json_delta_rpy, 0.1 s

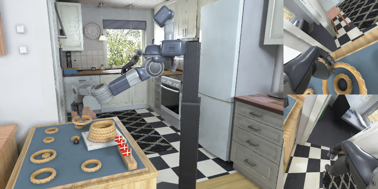R 458 -387 290, 1 0 -100, 98 20 1, 23, tips 15 28 124, 24 66 125, 6 65 125, -10 40 66, -22 39 60. L 634 91 79, 0 0 -100, -69 72 0, 8, tips 15 -35 124, 24 -57 125, 7 -58 125, -10 -42 56, -22 -42 51. Base. Camera -175 1310 547, 27 -94 -22, -96 -28 -1

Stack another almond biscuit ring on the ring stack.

{"left": {"position": {"x": -14.1, "y": 10.4, "z": 14.5}, "rotation": {"roll": -0.3, "pitch": -0.2, "yaw": 1.7}, "grip": 0.00}}
